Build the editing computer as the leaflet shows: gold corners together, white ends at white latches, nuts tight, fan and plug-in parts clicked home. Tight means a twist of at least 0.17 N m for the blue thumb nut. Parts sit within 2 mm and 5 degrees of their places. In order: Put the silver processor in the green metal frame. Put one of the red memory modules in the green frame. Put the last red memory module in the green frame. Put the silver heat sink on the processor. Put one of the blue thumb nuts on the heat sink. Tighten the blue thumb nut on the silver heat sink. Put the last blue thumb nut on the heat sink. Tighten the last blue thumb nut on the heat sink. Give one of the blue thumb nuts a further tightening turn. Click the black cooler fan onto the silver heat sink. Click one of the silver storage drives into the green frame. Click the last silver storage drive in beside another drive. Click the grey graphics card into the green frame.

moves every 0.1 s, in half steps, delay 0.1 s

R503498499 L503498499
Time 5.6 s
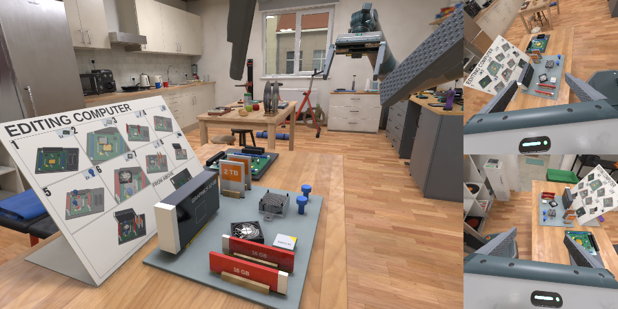C519 R587511449461566436414498551128e672523516 L518505312491562578598520496128e583513222

B504503500
B514511500
B527521501
B536528501
B540531501
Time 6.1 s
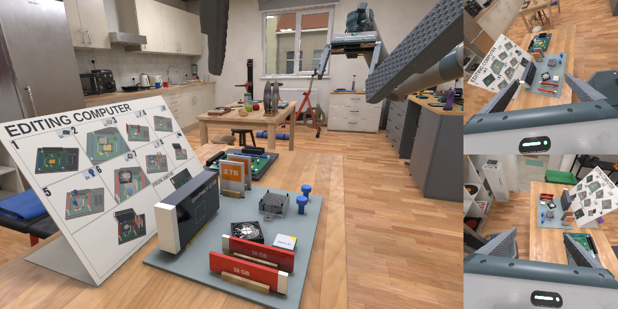C519 R580511446461566436414498551128e665523513 L511504308490562578598520496128e576513219

B537529501
B528522501
B514511501
hold
hold
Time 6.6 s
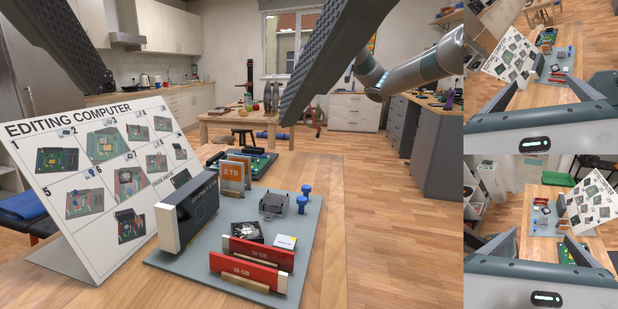C519 R561511435462566436414499550128e647523504 L493505297491561578598519496128e559512209

hold
hold
hold
hold
hold
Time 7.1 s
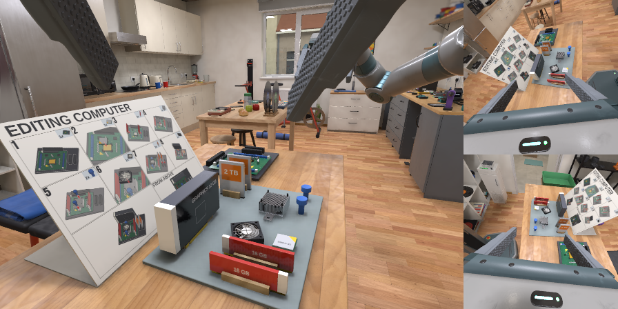C519 R562511436461566436414499550128e647523504 L494505298491562578598519496128e559513210

hold
hold
hold
hold
hold
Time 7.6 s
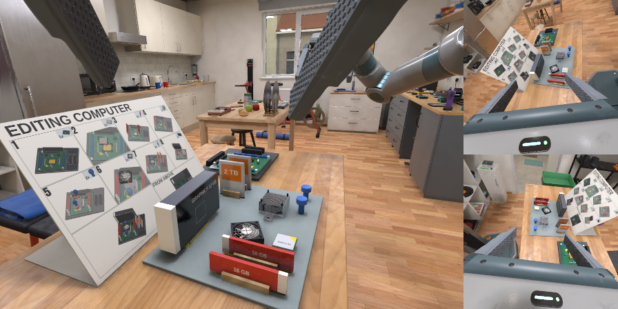C519 R563511437461566436414498550128e647523504 L494505299491562578598520496128e559513209

R498496492501500498460 L502498494
R496494481503500499460 L501498487500498500500
R484492461509500496460 L501498472500494500500
R476494442513498494460e421468504 L501498461500492500500
R467500425517498492465e377482488 L502498449500488500500
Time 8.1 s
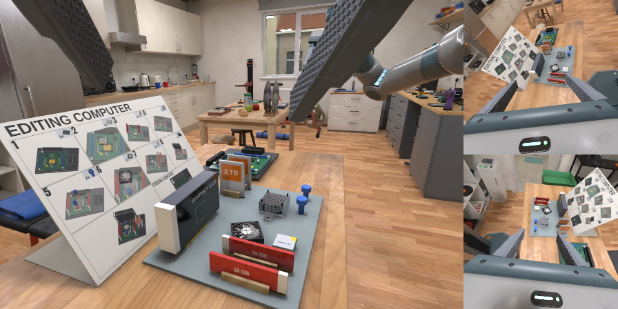C519 R561510433462568437414498550072e644521505 L494505296489562578598519498128e560512208

R461506413520498491500e347494471 L500498441500488500500
R455512403523498491500e327496456 L500498436500486500500
R450522389527498487500e305488435 L501498427500486500500
R445532377531496484500e292484413 L504498419500484500500
R443542371534496484500e293480389 L507498414500482500500
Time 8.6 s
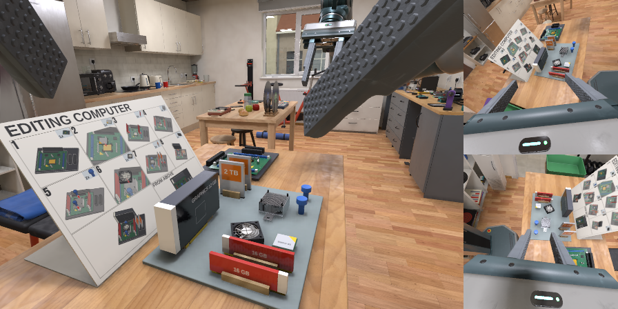C519 R553512416468579447413498549051e614518499 L494505285483562577598519506128e568510201

R443548371535496482500e312470382 L510500414500482500500
R443554371534496484500e341440392 L513498413500482500500
R445558375534496484500e365408402 L514496414499482502500
R447566378534496484500e384388410 L518496416500482500500
R448574384531496484500e395404397 L520498420500482500500
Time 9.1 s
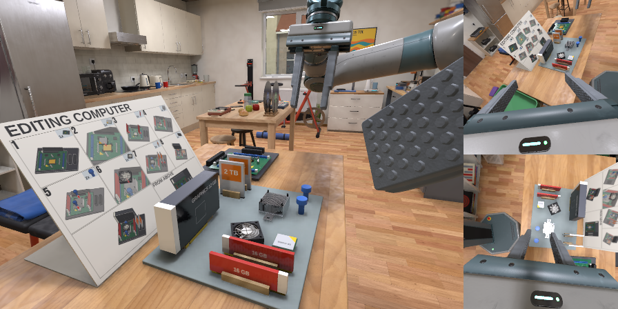C519 R539524386483594470411498545051e576508477 L495505265472562574596519520128e583504191

R448582388530496483500 L518498431500484500500
R448590391527498484500e411466367 L517498444500488500500
R451598398526498486500e424486366 L513498461500492500500
R455606407522498488500e440506371 L508498477499494502500e548388488
R462618419518498490500 Le527420496
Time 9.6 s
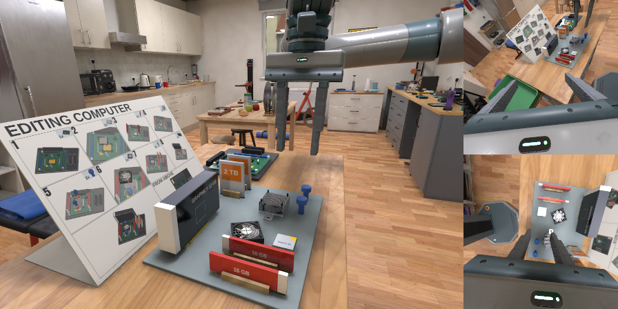C519 R528542363495599491409499542051e556494452 L498505252466561571594519529128e600487183

R469624430512498493500 L507496497
R477620447508498495500
R486608463504498498500
R492584479 L506496502500500500500
R498562489
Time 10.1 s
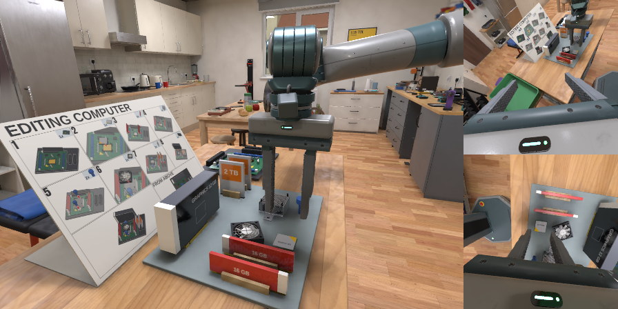C519 R522566351500600500409500541051e549503432 L498505251464562570593520530128e604475182

R499536497
hold
hold
R503500502500500500500
hold
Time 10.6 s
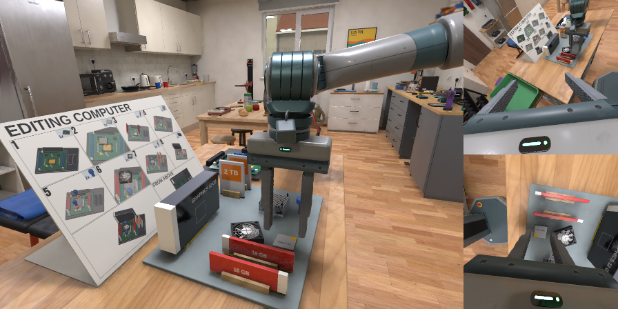C519 R522572350500600500409500541051e550508430 L498505252464562570593520530128e604476182

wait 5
R503496502
hold
hold
hold
R503502502
R504508500
R504518500
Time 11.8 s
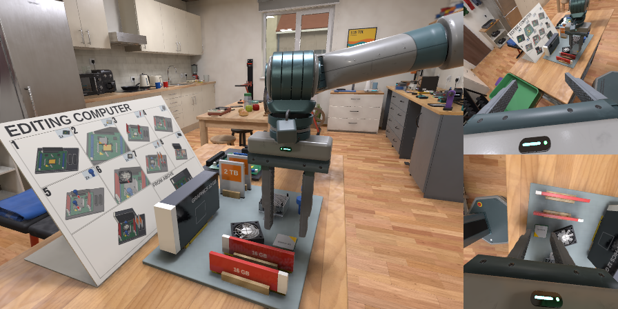C519 R522572350500600500409500541051e550508431 L498505252464562570593520530128e604476182

R503526499
R502532501
R502532501
R502524501
R503516502
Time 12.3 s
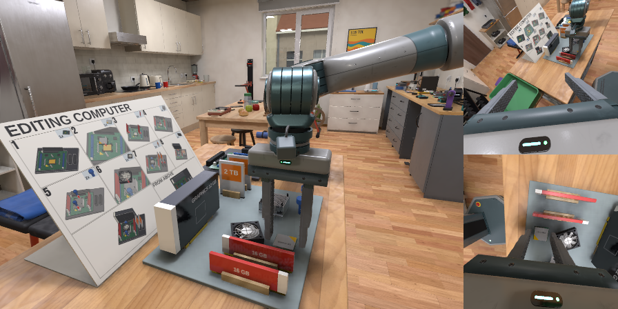C519 R522578350500600500409500541051e551511430 L498505252464562570593520530128e604476182

hold
hold
R502498501
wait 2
R502498501500500500460
R502498501500500500460
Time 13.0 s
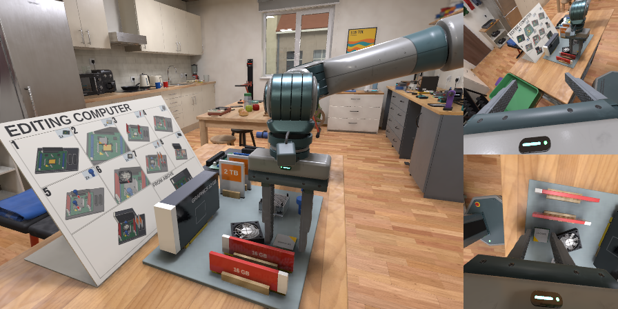C519 R522580350500600500409500541051e551512430 L498505252464562570593520530128e604476182

R503498502500500500460
R503498502500500500490
R503494502500500500490
R503488502499500502490
R501472510498502503500
R498456522498506506500
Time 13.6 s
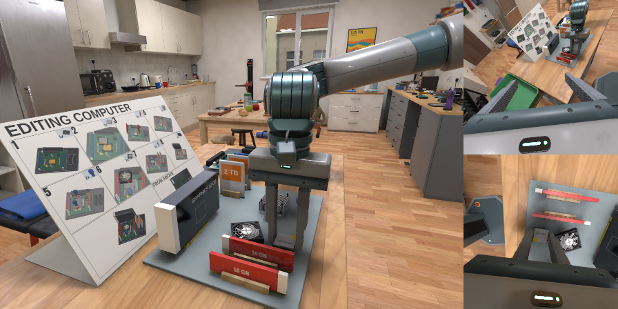C519 R522579350500600500409500541039e551512430 L498505252464562570593520530128e604476182

R492440542496514514500
R489426566493524522500 L506498502
R482422595488536530500
R477422621486546536500
R476432641484556537500
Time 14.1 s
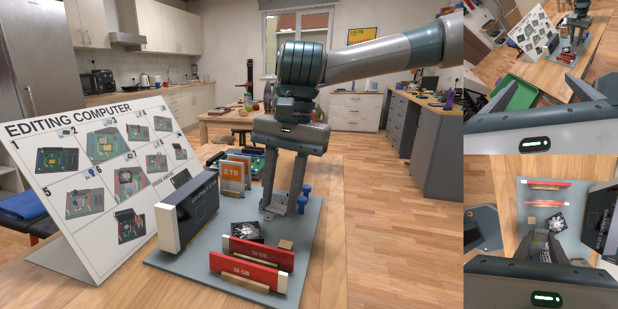C519 R520566362486599496417490554039e554506443 L498505251464561570593520530128e603476182

R474440652484562537500
R474450659483566530500
R477460663485568524500
R480466665486570515500
R483474667487570506500
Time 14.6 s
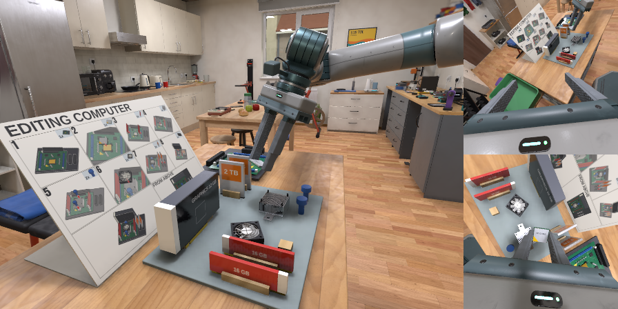C519 R514555393462593497452484586039e570504471 L498505252464561570593520530128e603476182

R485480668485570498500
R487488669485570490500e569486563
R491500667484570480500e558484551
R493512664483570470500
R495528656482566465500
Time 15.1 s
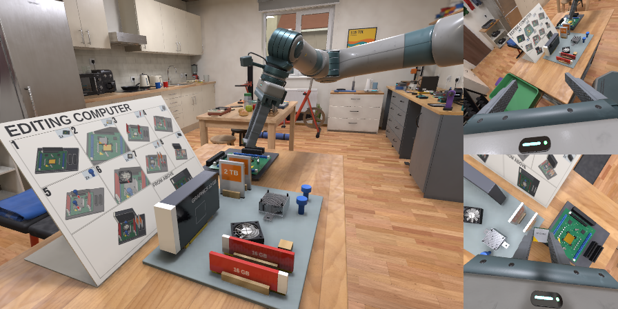C519 R510553428468595505500495600039e586503487 L498505252464562570593520530128e603476182

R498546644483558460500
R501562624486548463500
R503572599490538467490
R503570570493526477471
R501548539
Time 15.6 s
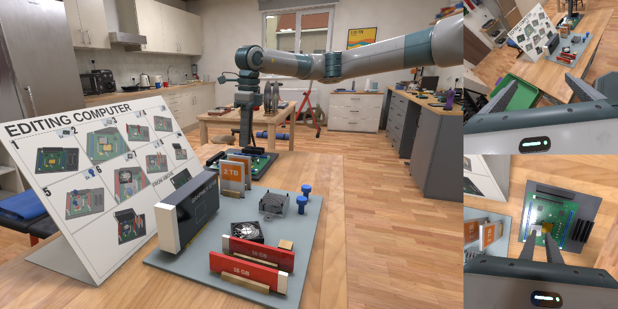C519 R509564454496600501536501593009e589504490 L498505252464562570593520530128e603476182

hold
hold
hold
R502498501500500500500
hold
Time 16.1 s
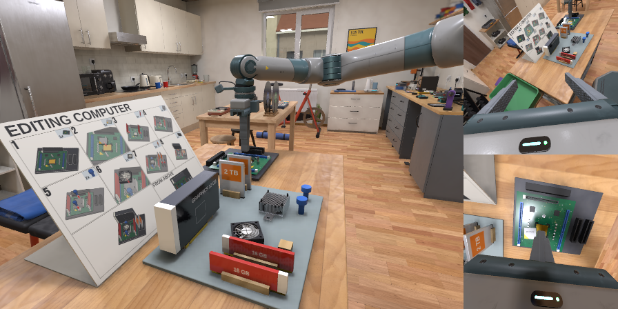C519 R509568457500600500540500592000e589506489 L498505252464562570593520530128e603476182

hold
hold
hold
R504498500500500500540
R503498502500500500540
R503498502500500500540
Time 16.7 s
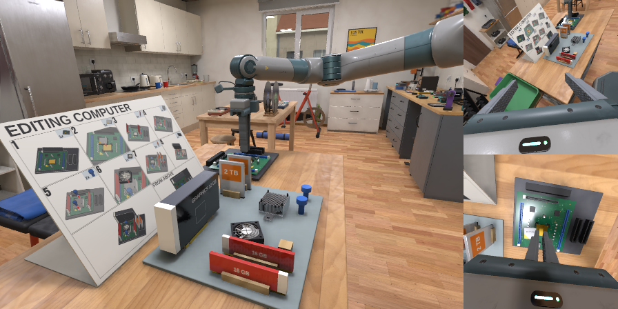C519 R509568457500600500540500592025e589506488 L498505252464562570593520530128e603476182

hold
hold
R503496499499494502500
R501494498498486503500
R502492494498468506500
R499490490497450508500
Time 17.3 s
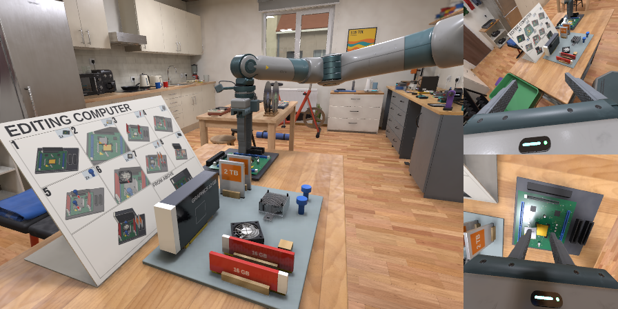C519 R509568457499600499536501593049e589506489 L498505252464562570593520530128e603476182

R500488486496424510500
R499486483497402512500
R500490478496384514500
R501492477496376514500
R501500477496374514500
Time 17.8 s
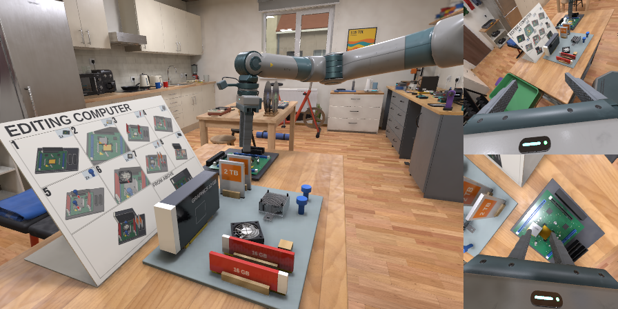C519 R509566454493600495475503597049e591505491 L498505252464562570593520530128e603476182

R501504477493374515500
R502512478491386513500
R503516481492402512500
R502520485492426509500
R502522489493450507500
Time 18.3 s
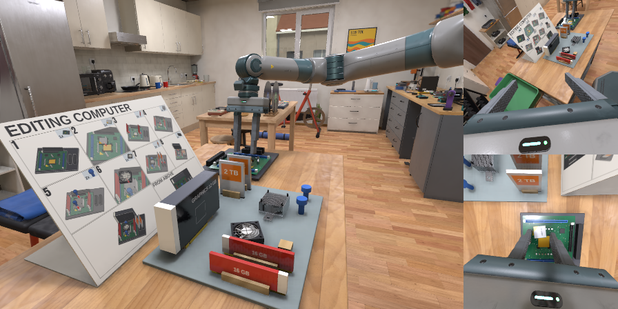C519 R509567449492599485415502553049e593506491 L498505252464562570593520530128e603476182

R503518495495470504500
R504510498
R503504499
hold
hold
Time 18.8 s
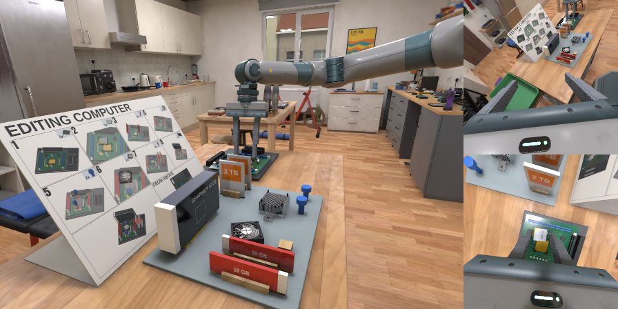C519 R509571448494598480405500531049e593508491 L498505252464562570593520530128e603476182

hold
R502502501
R502508501
R502516501
R502524501502500501500
R503528502
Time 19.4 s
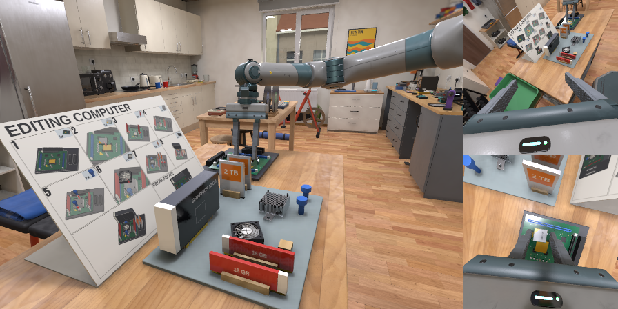C519 R509573448494598480405500531049e593508491 L498505252464562570593520530128e603476182

R503528502
R503522502
R502514501
hold
hold
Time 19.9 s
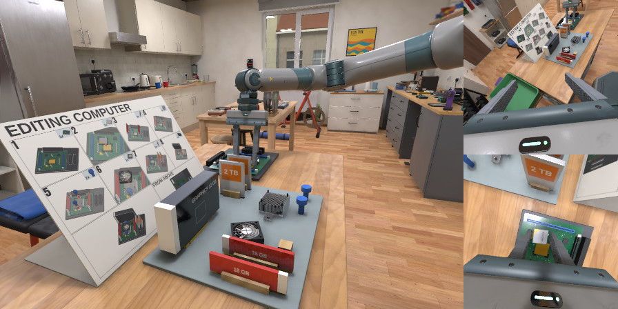C519 R509577448493598481405499531049e593511490 L498505252464562570593520530128e603476182

hold
R502500501500500500460
R502500501500500500460
R502500501500500500461
hold
R503498499
R503494499
R503484502
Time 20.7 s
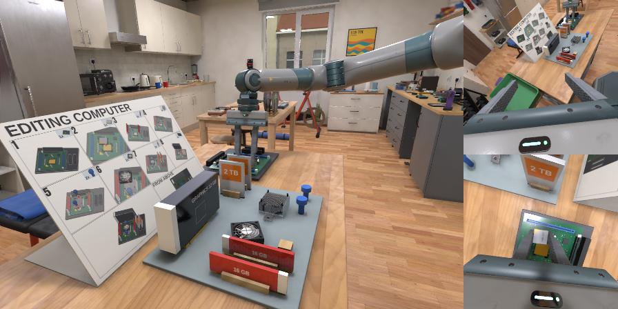C519 R509578448493598481405499531039e593511490 L498505252464562570593520530128e603476182

R502468504
R503454507501502503500
R502448515498506503500
R503450528498510503500
R504468538493512503500
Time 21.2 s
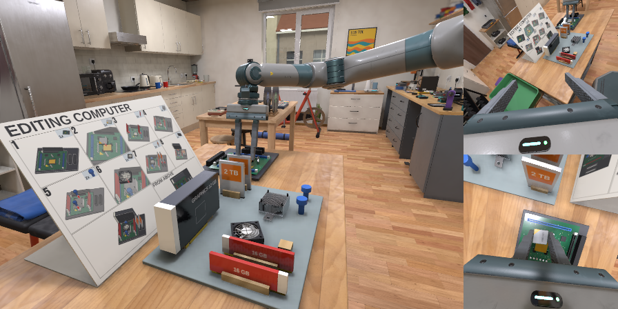C519 R509573448492598481405499532039e594508491 L498505252464562570593520530128e603476182

R504486543493512503500
R504506538492512502500
R503518528493508500500
R503518518494506498500
R502512508
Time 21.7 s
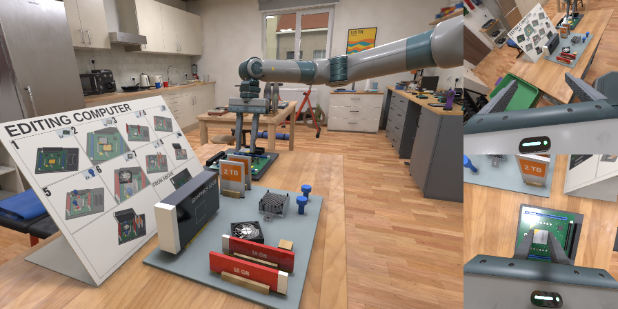C519 R509569455489597478408499539039e598507494 L498504252464562570593520530128e603476182

R502504504500502500500
hold
hold
hold
hold
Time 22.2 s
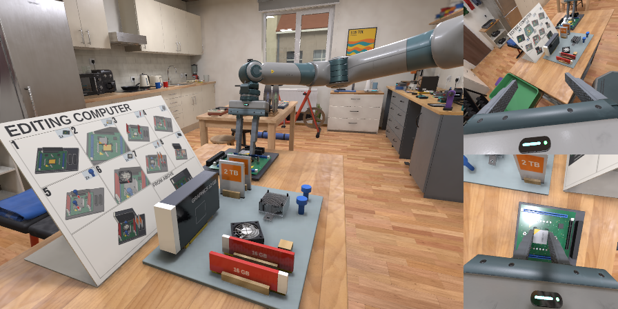C519 R509571457489597477409500541039e599508495 L498505252464562570593520530128e603476182

R502504501
R502510501
R502520501498498499500
R503528502
R503530502
R503528499
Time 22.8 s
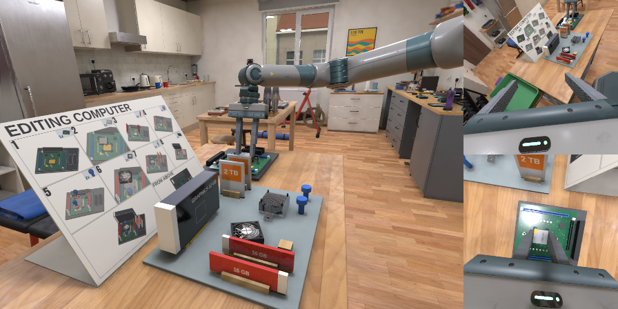C519 R509574457490597476409501540039e598509494 L498505252464562570593520530128e603476182

R502520501
R502512501
hold
hold
R503502499500500500510
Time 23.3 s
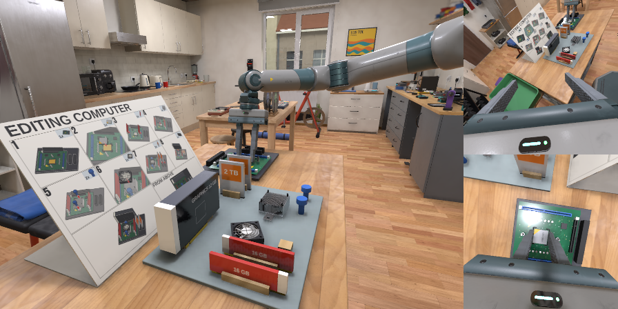C519 R509578457490597476408501540039e599511494 L498505252464562570593520530128e603476182

R503502499500500500509
hold
R502498501
R502496501
R502490501
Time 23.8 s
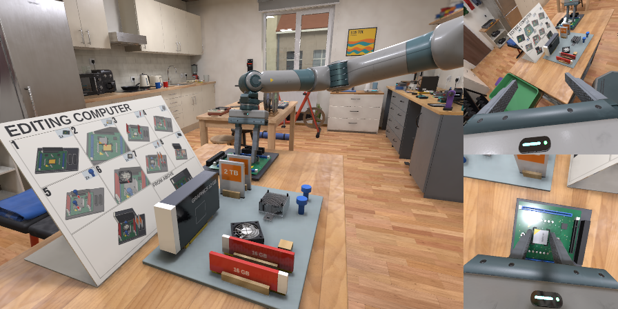C519 R509579457490597476408501540048e599511494 L498505252464562570593520530128e603476182

R502482501
R502466501
R503450499
R502428494503498502500
R501414484506496506500e494462506
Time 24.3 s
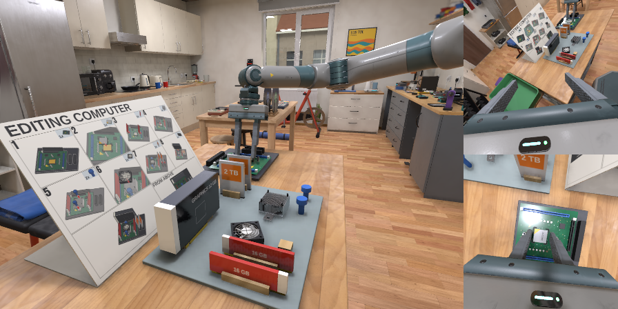C519 R509573457490597476408500540048e599510494 L498505252464562570593520530128e603476182

R500412462514490511500e489460502
R497418438521482518500e479460496
R494432406532470528500
R491446380541460533500
R491462359544450535500
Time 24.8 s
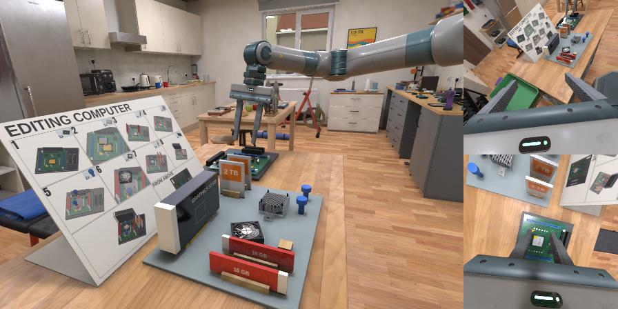C519 R508557445480597488405484528048e596502495 L498504252464562570593520530128e603476182

R487472345542444534500
R490484337535438527500
R491492333529436521500
R495498329522434514500
R497502327517432506500
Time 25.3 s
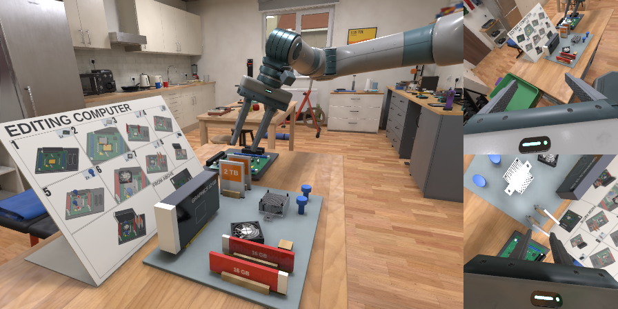C519 R506553413461592502409462481048e581501483 L498505251464562570593520530128e603476182

R499506326515432498500
R501510327514432493500
R505516328514432483500
R507520329513432475500
R511526334517436466500
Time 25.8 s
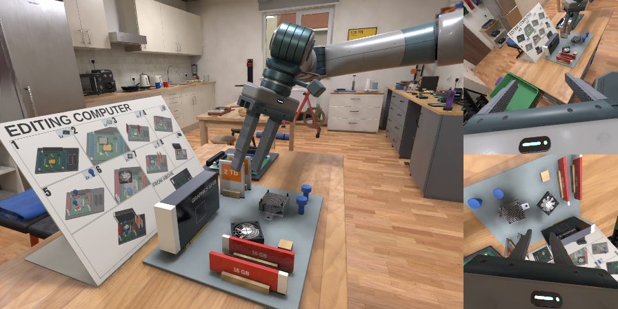C519 R505555377467594494428471437048e562500462 L498505251464562570593520530128e603476182

R513532342518440461500
R514538362516448460500
R511540386513458465500
R508540420509472475500
R507534448506482483500
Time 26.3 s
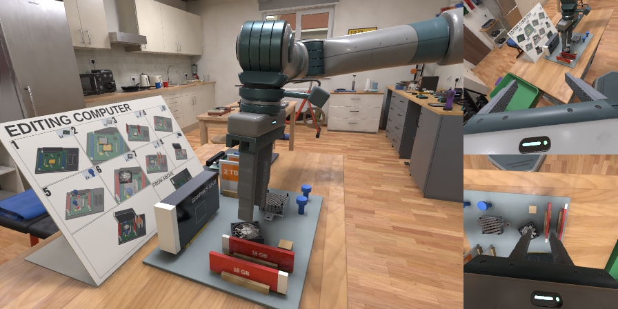C519 R507563347495600498454496411048e548499429 L498505251464562570593520530128e603476182

R504524474
R505512489
hold
hold
hold
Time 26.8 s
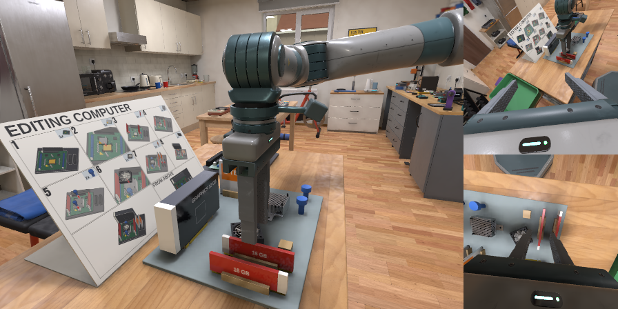C519 R508567342500600500459500409048e546500418 L498505252464562570593520530128e604476182

hold
R502502501500500500478
R502508501
R504518500
R506526499
R506536499
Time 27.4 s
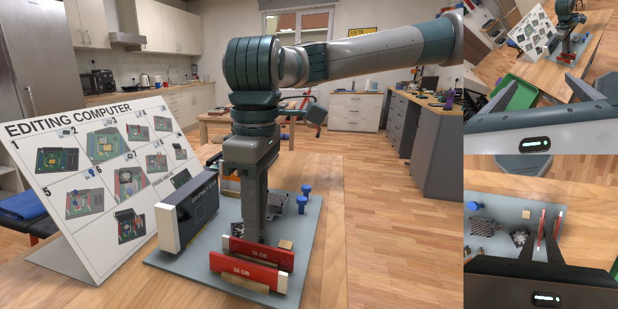C519 R508568342500600500459500409026e546501418 L498505251464562570593520530128e604476182

R503540499
R502538501
R502532501499500502500
R503522502
R503514502
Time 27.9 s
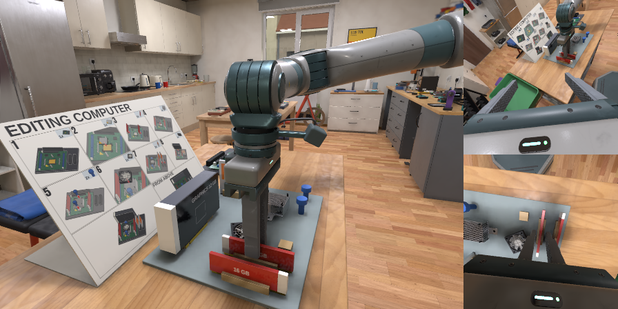C519 R508576341500600500459500409026e547506417 L498505251464562570593520530128e604476182

hold
hold
hold
hold
R502498501500500500474
hold
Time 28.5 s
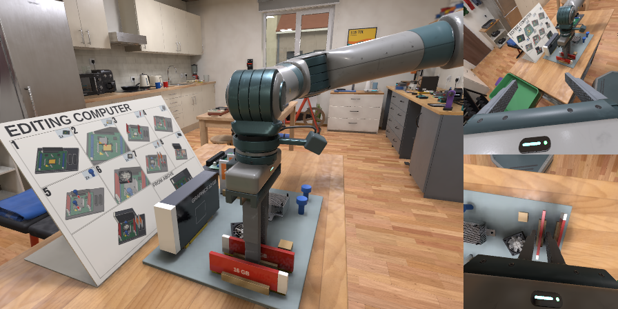C519 R508578341500600500459500409026e547507418 L498505251464562570593520530128e604476182

hold
hold
R503494502
R503488502
R503472502
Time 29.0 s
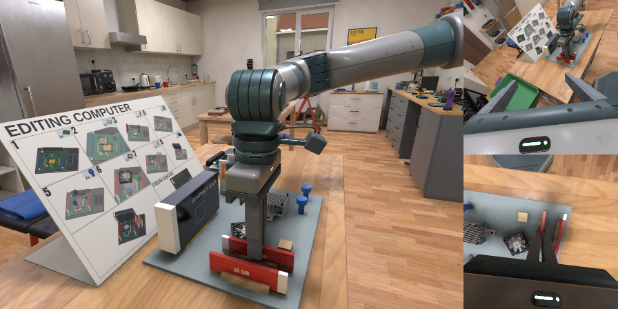C519 R508578341500600500459500409006e547507417 L498505251464562570593520530128e604476182

R502456504
R502434508499502502500
R503412521498508503500
R503398540496520510500
R501394565494534517500
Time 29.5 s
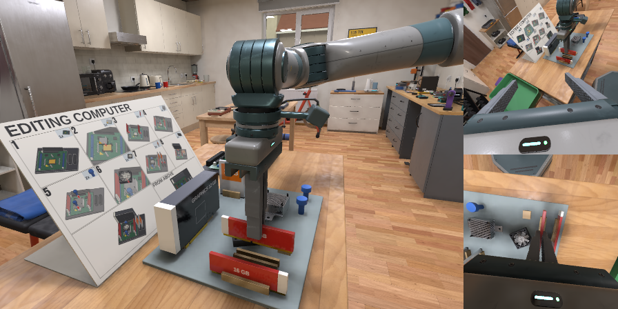C519 R508569343499600499457499410006e546501420 L498505251464562570593520530128e604476182

R500406593489552524500
R500422616483570530500
R498442634478586531500
R500460645475596532500
R501474650473602528500
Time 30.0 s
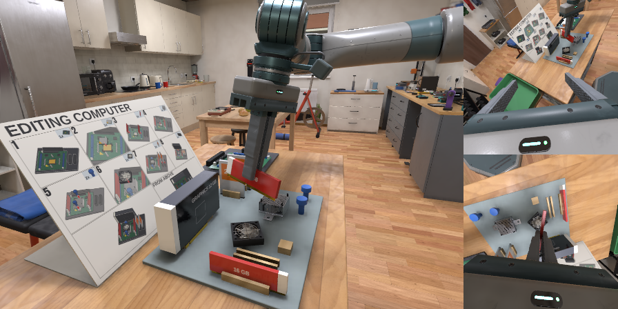C519 R507550364478597494424479438006e552493443 L498505252464561570593520530128e603476182

R503486651471604524500
R505494655469604518500
R507500656469606511500
R509506657470606507500
R511510657469606504500
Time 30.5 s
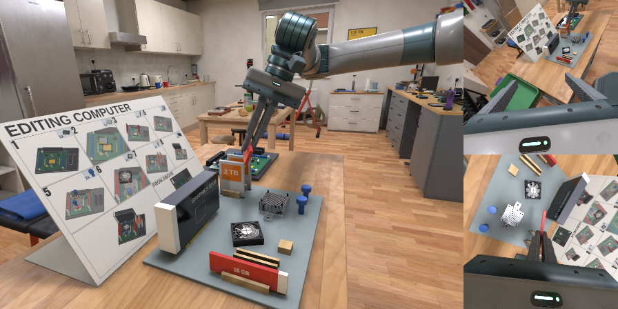C519 R507547392461592497408461503006e569499471 L498505252464561570593520530128e603476182

R511514657468606501500
R513518658469606499500
R514524656470606495500
R515526654470604491500
R516530653469604485500
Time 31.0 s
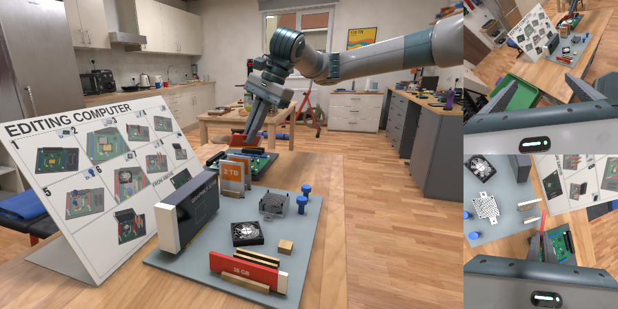C519 R509551424462592505438471573006e586505487 L498505252464562570593520530128e603476182

R519534652471604479500
R521540649471602474500
R523544645474596469500
R522550633477586469500
R519552614482572472500
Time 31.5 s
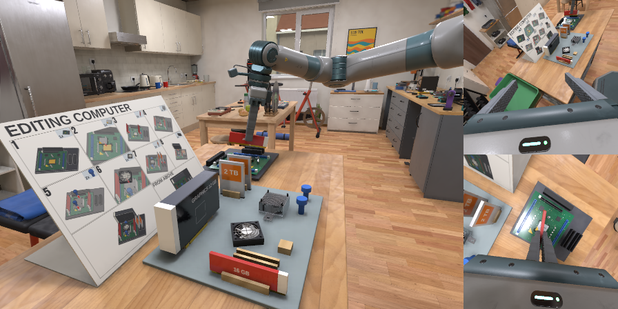C519 R512560458485599505509496599006e596507493 L498505252464562570593520530128e603476182

R515550588488554478500
R512546562494534484500
R509534539496518491500
R504520519
R502508508500504500500
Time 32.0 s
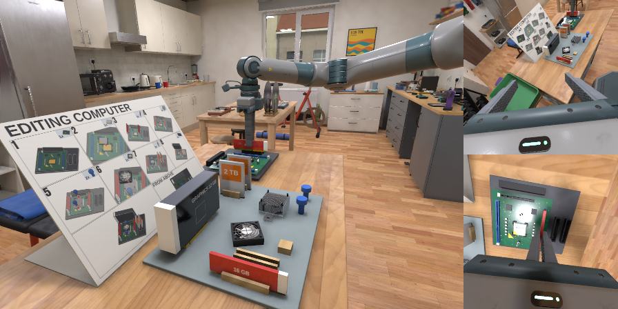C519 R515569474500600500540500592006e597510493 L498505252464562570593520530128e603476182

hold
hold
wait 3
R503502499
R503508499
R503516499502498501500
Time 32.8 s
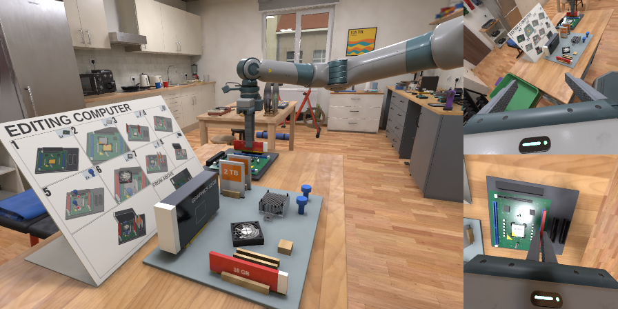C519 R515570474500600500541500591006e597510493 L498505252464562570593520530128e603476182

R503524499
R503526499
R503526499500500500500
R503528502
R503532502
